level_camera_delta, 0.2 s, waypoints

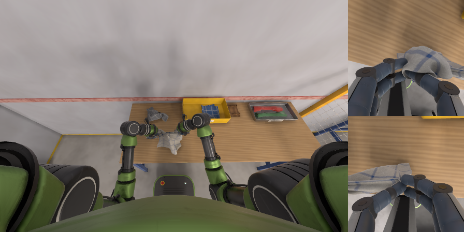R 53 727 322, -7 98 17, 99 5 12, 0, tips 0 -8 143, 12 1 143, -12 3 144. L -128 723 297, 7 99 16, 96 -10 25, 0, tips 0 7 142, 12 -6 144, -12 -5 144. Base. Head 0 58. Camera 978, 0 85 53, 100 0 0

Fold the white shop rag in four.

R514463493501510500500t500524486i500487492m500484491 L496464504498486498500t500478487i500516491m500515492 B500500500
